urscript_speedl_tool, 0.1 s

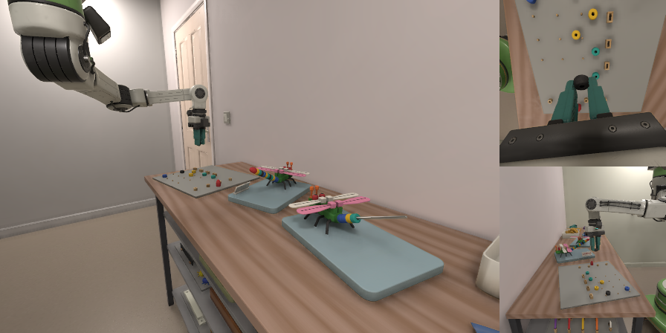R -243 134 1089, -5 100 4, 59 0 81, 20. Base. Camera 325, 0 23 97, 100 1 0

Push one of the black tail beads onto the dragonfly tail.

speedl(in_tool([-0.005, 0.006, -0.006, 0.00, 0.00, 0.00]), a=5)
rq_move(220)
set_base([0.000, 0.000, 0.00])
